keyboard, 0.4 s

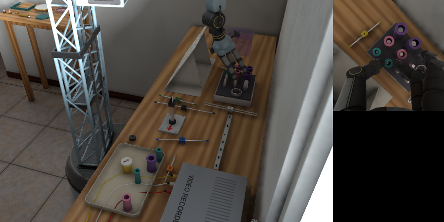R 316 812 1442, 38 92 12, 40 -4 -92, 18, tips 0 -21 175, 30 95 176, 0 19 177, -30 95 176. Camera 937, 0 61 79, 100 0 0

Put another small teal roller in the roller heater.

> f13 w1 x15
